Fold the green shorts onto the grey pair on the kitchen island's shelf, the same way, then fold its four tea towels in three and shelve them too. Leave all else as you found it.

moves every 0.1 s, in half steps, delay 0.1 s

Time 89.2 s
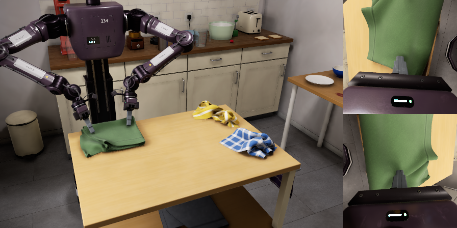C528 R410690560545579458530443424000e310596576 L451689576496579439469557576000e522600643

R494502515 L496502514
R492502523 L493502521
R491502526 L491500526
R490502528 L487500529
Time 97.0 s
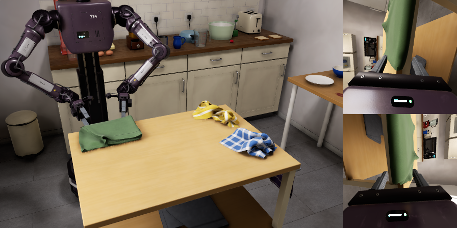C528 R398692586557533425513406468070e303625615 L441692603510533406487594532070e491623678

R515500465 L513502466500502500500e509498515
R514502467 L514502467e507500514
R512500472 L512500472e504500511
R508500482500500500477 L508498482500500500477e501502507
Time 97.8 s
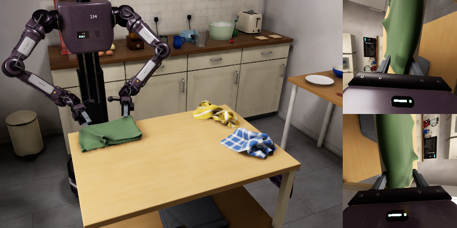C528 R402693577557533425512406468060e305624612 L445692594509533406488594532037e493623681

R500494500498500499460 L498496499500500500463
R500496500500500500460 L497496501
R500496500500500500490
R500498500500500500490 L499500502
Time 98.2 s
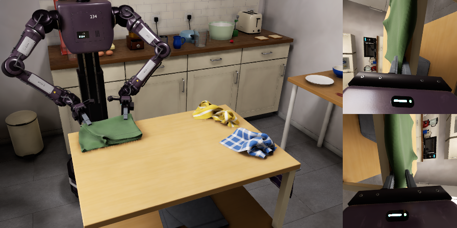C528 R402692577558533425512406468018e305624612 L444692594509533406488594532009e493623681

R498496499500500500491
R500496496498502499493
R500498496498502499493
R499498497498500499492
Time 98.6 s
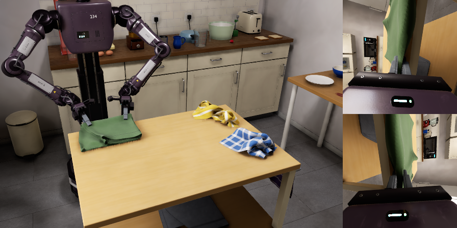C528 R402692578557533425512406468015e305624612 L444692594509533406488594532009e493623681

hold
hold
hold
R500482496 L501484503498500499500
R500466496496500500500 L501468503496500498500
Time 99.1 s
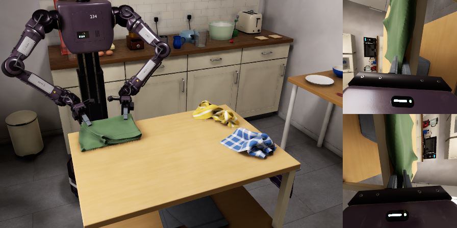C528 R402692578558533425512406468014e304623612 L444691594509533406488594532009e493622681

R499450497494500499500 L499450502494500499500
R498438504493500497500 L499436502492500499500
R496430505491500496500e486480492 L499430506491500496500
R498428506491500496500e489478491 L499430508491500496500
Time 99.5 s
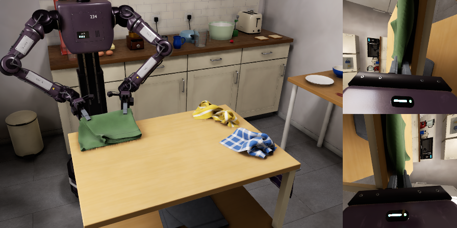C528 R402680577558529424511405472014e301619611 L444680594509529405489595528009e497619683

R498430506493502497500e487480494 L497430507490500498500e514490519
R495430507491502496500e486484496 L499432508490498498500e511496524
R495430511489500495500 L497432512489498495500e508502527
R494432515489500495500e483496508 L494430515487500494500e505508535
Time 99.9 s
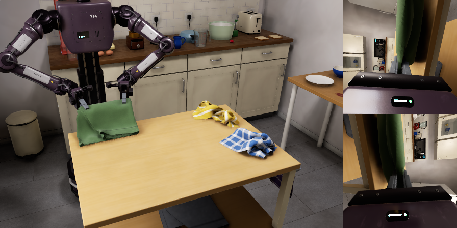C528 R401665578558523422509403478014e298615610 L444665595510523403491597522008e499617688

R493432517487500494500e475508522 L494430519486500496500e502512540
R491432520487500494500e474514530 L493432521486500496500e499514541
R490432522487500494500e474514530 L493432521487500494500e498514540
R491436520487500494500e478514530 L493436521487500494500e495514537
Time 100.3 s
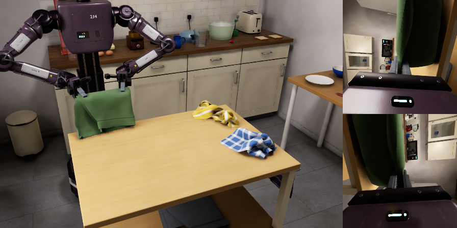C528 R399648582559513420505401488014e292617616 L442648600511513401495599513008e499620697

R493448517489500495500e482512527 L495446517488500497500e495512533
R494462513493500497500e489510521 L494460513490500498500e493510525
R497480507e495504511 L497480507
R499492502
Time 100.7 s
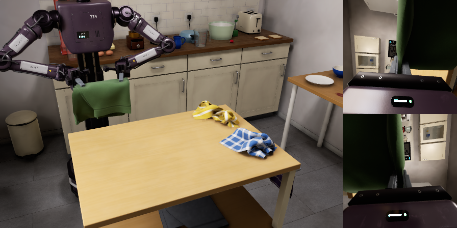C528 R398640585559507420503400493014e289619620 L441640602511507401497600507008e498622703

R500498500498500499500
L499498502
hold
hold
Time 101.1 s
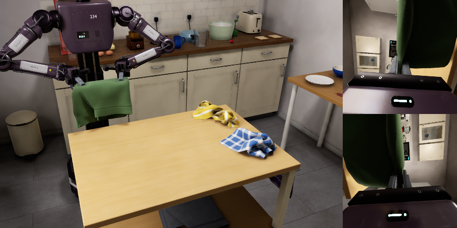C528 R399640585559507420503400494014e289619620 L441640602511507401497600507008e498622703

R498498504
hold
hold
hold
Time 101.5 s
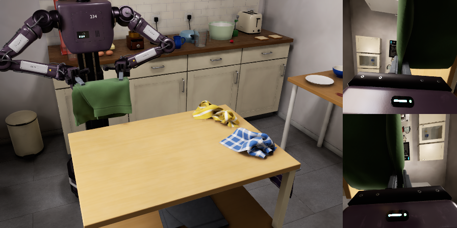C528 R398640585559507420503400494014e289619620 L441640602511507401497600507008e498622703

hold
L499496502
hold
hold
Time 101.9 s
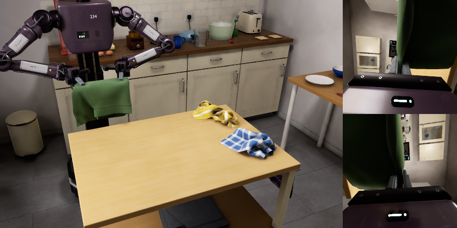C528 R398640585559507420503400494014e289619620 L441640602511507401497600507008e498622703

hold
hold
hold
hold
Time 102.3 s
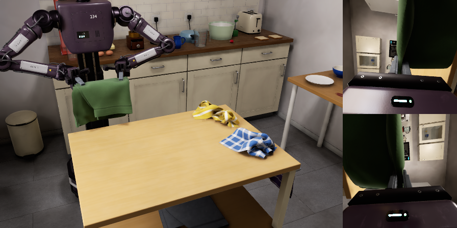C528 R398640585559507420503400494014e289619620 L441640602511507401497600507008e498622703

hold
hold
hold
hold
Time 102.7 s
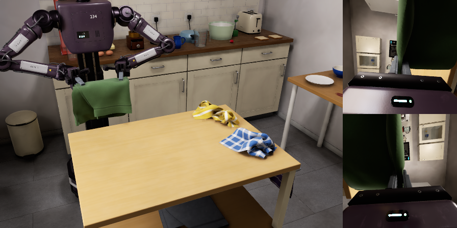C528 R398640585559507420503400494014e289619620 L441640602511507401497600507008e498622703

hold
hold
hold
hold
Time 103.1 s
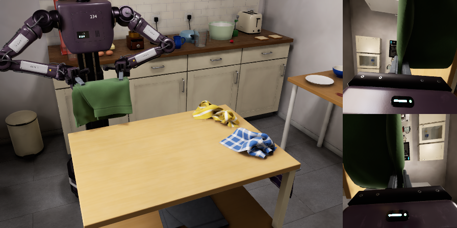C528 R398640585559507420503400494014e289619620 L441640602511507401497600507008e498622703

hold
hold
hold
hold
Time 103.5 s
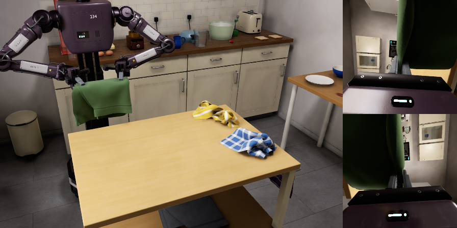C528 R398640585559507420503400494014e289619620 L441640602511507401497600507008e498622703

hold
hold
hold
hold
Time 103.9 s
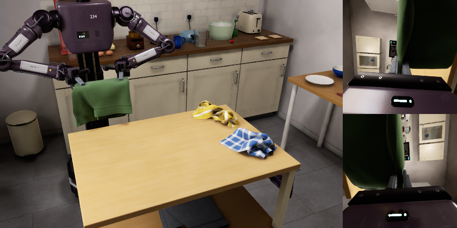C528 R398640585559507420503400494014e289619620 L441640602511507401497600507008e498622703

hold
hold
hold
hold
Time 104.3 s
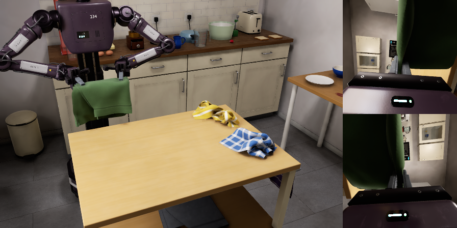C528 R398640585559507420503400494014e289619620 L441640602511507401497600507008e498622703

hold
hold
B499505500
B497514500
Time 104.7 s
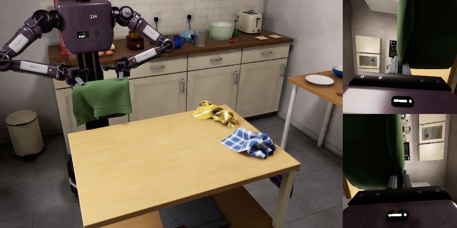C528 R398640585559507420503400494014e289619621 L441640602511507401497600507008e499622703

B495524500
B494533500
B492542501
B490550501
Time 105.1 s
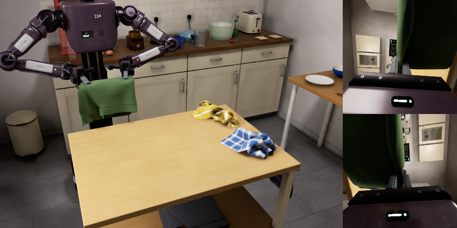C528 R408640591559507420503400494014e302619628 L451640609511507401497600507008e511622711

B489555500
B489559500
B488562501
B488562501
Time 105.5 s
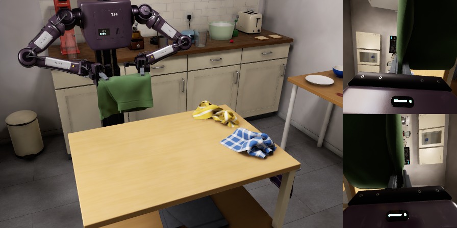C528 R430640605560507420503400494014e324619642 L473640622511507401497600507008e533622725

B488561500
B488558500
B489553501
B491547501
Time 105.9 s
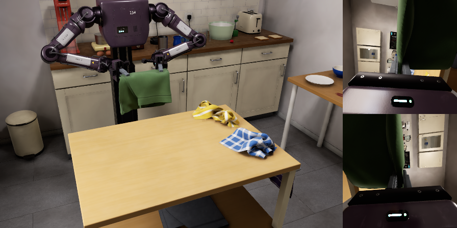C528 R454640620560507420503400494014e346619656 L497640637511507401497600507008e555622740

B493540500
B494531500
B496521500
B498511500
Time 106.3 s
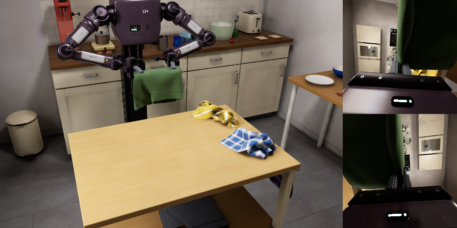C528 R469640629560507420503400494014e358619664 L511640646511507401497600507008e568622747

hold
hold
hold
hold
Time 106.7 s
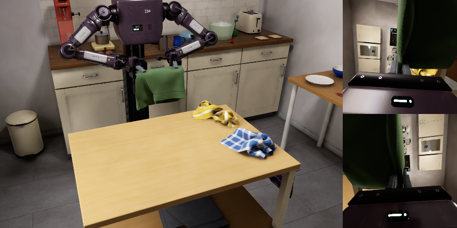C528 R469640629560507420503400494014e359619664 L511640647511507401497600507008e568622748

L504498506498500499500
hold
L499498502
hold
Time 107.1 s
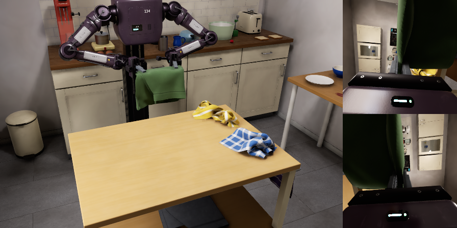C528 R469640630560507420503400494014e359619664 L512640647511507401497600507008e569622748

hold
hold
hold
L499500502
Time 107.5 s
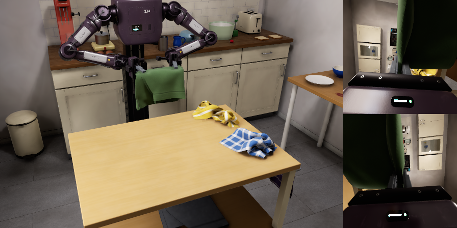C528 R469640629560507420503400494014e359619664 L512640647511507401497600507008e569622748

R499502502 L499504502
R499510502e501512498 L498508504e500510500
R498518504e501520498 L498516504e503520499
R499522502e501526498 L501522503e503526499
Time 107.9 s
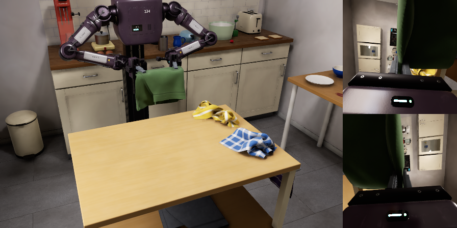C528 R469642630560507420503400494014e359622664 L512643647511507401497600507008e568624748

R499526502e500530500 L501526503e500530500
R499532502e500536500 L499532502e500536500
R499538502e500540500 L499540502e501540498
R499546502e502542501 L499546502e498542499
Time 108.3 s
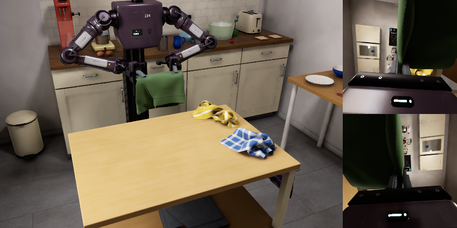C528 R469649629560507420503400494014e359629664 L512649647511507401497600507008e568632748

R499548502e502542501 L499546502e498542499
R498544504e500540500 L499544502e500540500
R498538504e501538498 L498538504e500538500
R499536502e501538498 L498534504e500538500
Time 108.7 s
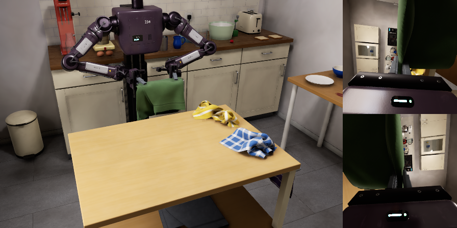C528 R469659630560507420503400494014e360638665 L512660647511507401497600507008e568641748

R499536502e501538498 L499536502e501538498
R499534502e501538498 L499534502e501538498
R499534502e500538500 L499536502e500538500
R499534502e500538500 L501536503e500538500
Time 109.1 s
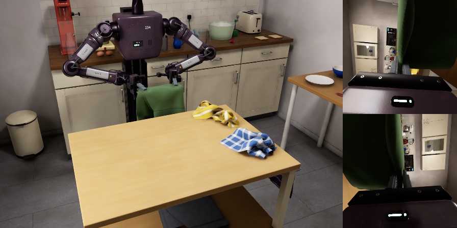C528 R469668629560507420503400494014e360647665 L512668647511507401497600507008e568650748

R499538502e500538500 L499538502e501538498
R499534502e499536497 L499534502e501538498
R499536502e501538498 L499536502e500538500
R499538502e500538500 L499536502e500538500
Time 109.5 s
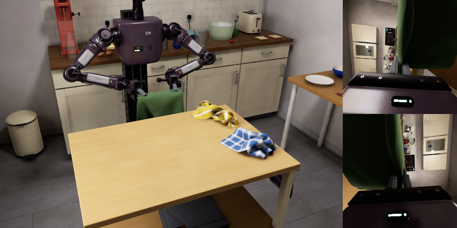C528 R469677629560507420503400494014e360656665 L512678647511507401497600507008e568658748

R499534502e500536500 L499532502e501536498
R499532502e499536497 L499532502e501536498
R499534502e499538497 L499536502e502538501
R499538502e500540500 L499536502e500540500
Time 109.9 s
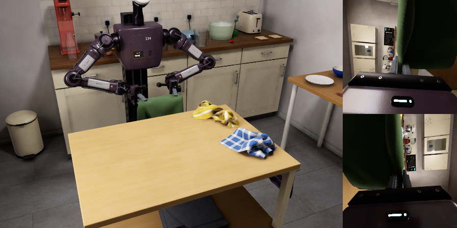C528 R469685629560507420503400494014e360664665 L512685647511507401497600507008e568667748

R499536502e500538500 L501536503e500538500
R499536502e501538498 L499536502e500538500
R499536502e501538498 L499536502e501538498
R499538502e500538500 L499536502e501538498
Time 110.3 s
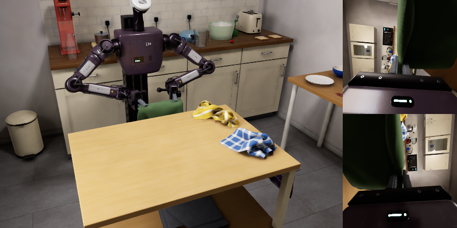C528 R469693629560507420503400494014e360673665 L512693647511507401497600507008e568675748

R499536502e500538500 L499536502e500538500
R499536502e500538500 L499536502e500538500
R499536502e501538498 L499536502e501538498
R499536502e499538497 L499536502e501538498
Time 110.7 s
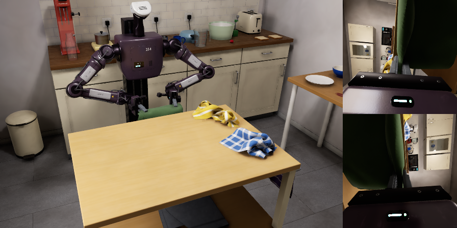C528 R469702629560507420503400494014e360681665 L512702647511507401497600507008e568684748

R499538502e500538500 L499538502e500540500
R499536502e500538500 L501536503e500538500
R499534502e501538498 L501534503e502538501
R499536502e499538497 L499536502e500540500
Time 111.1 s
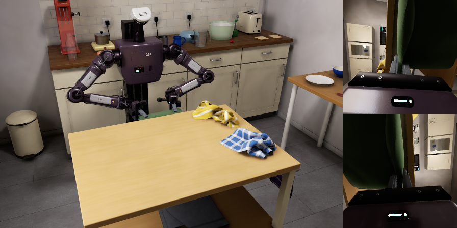C528 R469711630560507420503400494014e360690665 L512711647511507401497600507008e568692748

R499538502e500540500 L499538502e501540498
R499538502e500540500 L499536502e501540498
R499538502e500540500 L499538502e500540500
R499538502e500538500 L499538502e500540500
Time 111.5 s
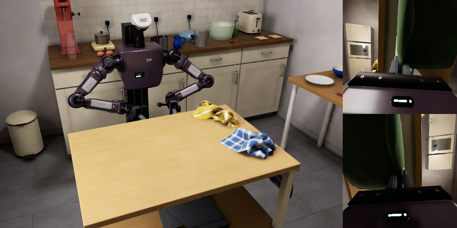C528 R469720630560507420503400494014e360699665 L512720647511507401497600507008e568701748

R499536502e500538500 L499536502e500538500
R499536502e500538500 L499536502e500538500
R499536502e501538498 L499536502e501538498
R500536500e501538498 L499536502e501538498
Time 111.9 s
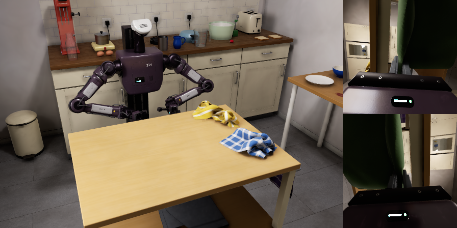C528 R469728630560507420503400494014e360707665 L512728647511507401497600507008e568710748

R500536500e500538500 L500536500e500538500
R499536502e500536500 L500534500e500538500
R499530502e499536497 L499530502e503536499
R499524502e497534497 L499524502e503536499
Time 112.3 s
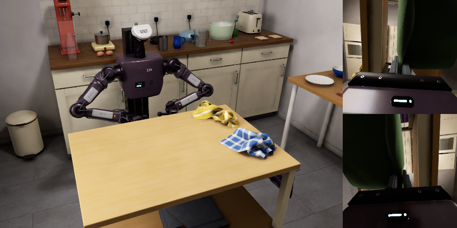C528 R469737630560507420503400494014e360715665 L512737647511507401497600507008e568718748

R497518501e498526499 L501518503e503526499
R499510502e498514499 L501510503e502514501
R499504502 L499504502
hold
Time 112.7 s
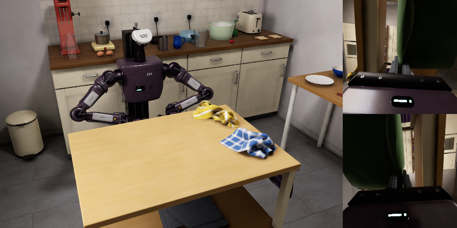C528 R469739630560507420503400494014e359719664 L512740647511507401497600507008e568722748

hold
hold
hold
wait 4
R505498489 L505498489
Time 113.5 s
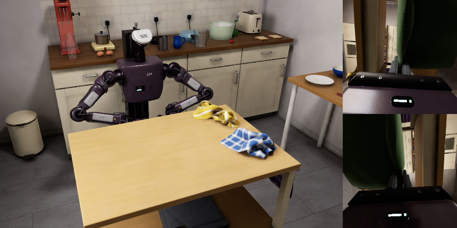C528 R469740630560507420503400494014e359719664 L512740647511507401497600507008e568722748

R510498476498500499500 L511498474498500499500
R515498461 L518498460
R518498449498500499500 L520496450496500498500
R519498445498500499500 L521496446496500498500
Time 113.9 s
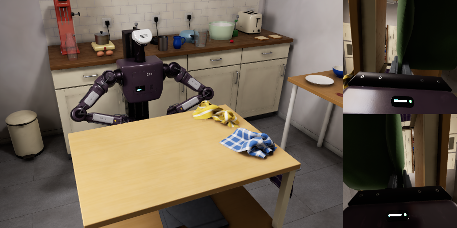C528 R473740621560506420502400495014e361718662 L515740638511506401498600506008e569721745

R522496444496500498500 L521498446
R521496446 L522496444496500498500
R521498446498500499500e516490479 L522496444e504490471
R519498445e519490478 L521496446496500498500
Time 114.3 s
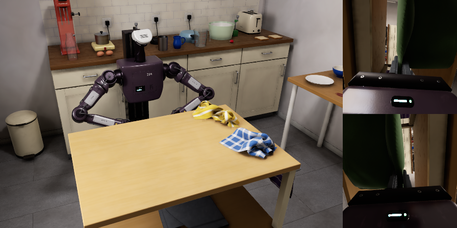C528 R478740607560504420502400497014e364716658 L521739624512504401499600504008e570719739

R519498445498500499500 L521496446
R521496446 L521496446496500498500
R521496446498500499500 L523496447
R521496446496500498500 L521498446
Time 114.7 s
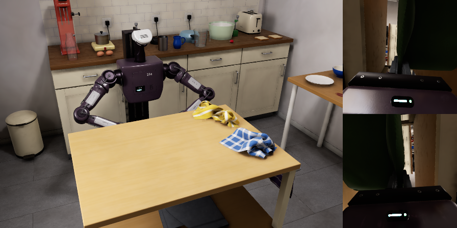C528 R482739596560502420501400498014e369716654 L525739613512502401499600502008e569718734

R521498448 L521496446496500498500
R519498447498500499500 L521496446
R519496445498500499500e530496482 L521496446496500498500e492494468
R521496446498500499500e532496481 L521496446
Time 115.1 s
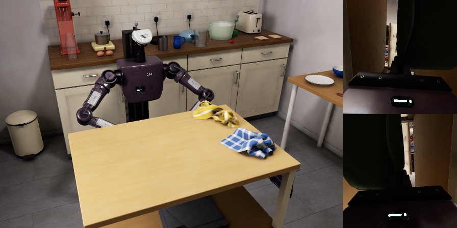C528 R488739582560500420500400500014e374716651 L531739599512500401500600500008e567718727

R521496446498500499500e533500484 L521498446496500498500
R521496446496500498500e534502487 L521496446
R520496450 L521494448
R516498459 L518496458498500499500
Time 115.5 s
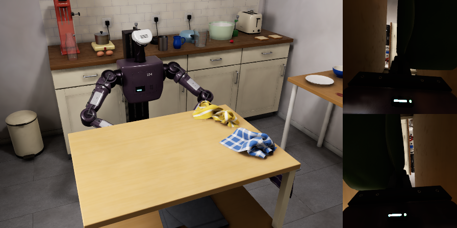C528 R493739570560499420499400501013e382716648 L536739586511499401500600499008e564718720

R509496469 L512496472
R504496486 L506496487
L501496498498500499500
hold
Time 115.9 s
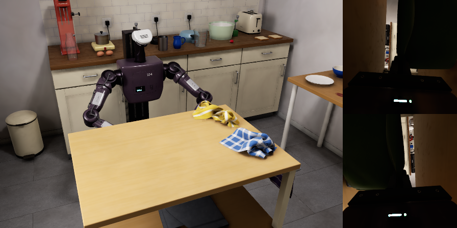C528 R494739567560499420500400501013e384716647 L537739584511498401501600498008e562718717

L501498503
hold
hold
R499498502
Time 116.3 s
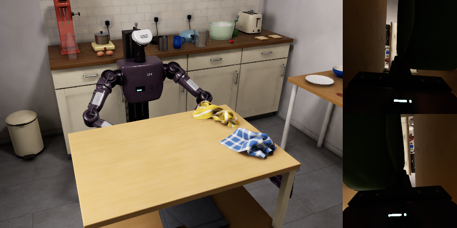C528 R494739567560499420500400501013e384716647 L537739584511498401501600498008e562718718

hold
hold
hold
hold
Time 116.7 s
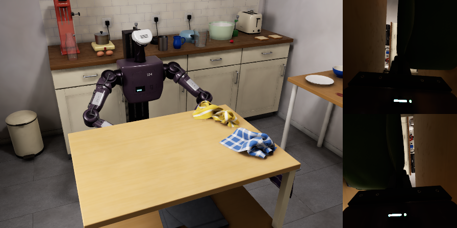C528 R494739567560499420500400501013e384716647 L537739584511498401501600498008e562718718

L502496501
hold
hold
hold
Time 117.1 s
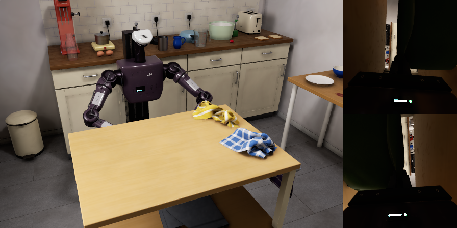C528 R494739567560499420500400501013e384716647 L537739583511498401501600499008e562718718

hold
hold
hold
hold
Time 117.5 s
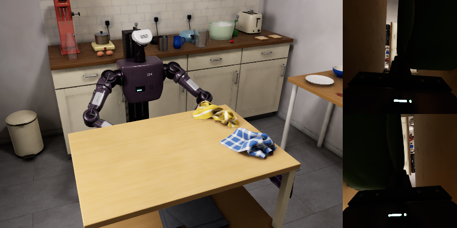C528 R494739567560499420500400501013e384716647 L537739583511498401501600498008e562718718

hold
hold
hold
hold
